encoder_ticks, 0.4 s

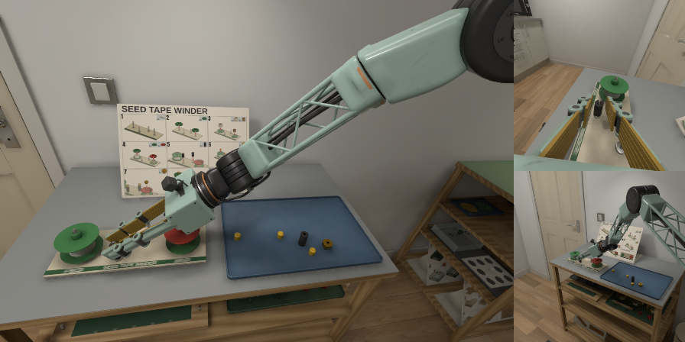R joints 30 62 78 108 33 46, 1119 -436 66, 84 11 -53, 12 -99 0, 34. Torso joints 143. Base. Camera 908 -19 560, -20 -80 -56, -98 17 10
2394,2754,2933,3281,2423,2574,34,143,0,0,2048

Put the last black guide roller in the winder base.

2402,2720,2987,3309,2430,2541,42,143,0,0,2048
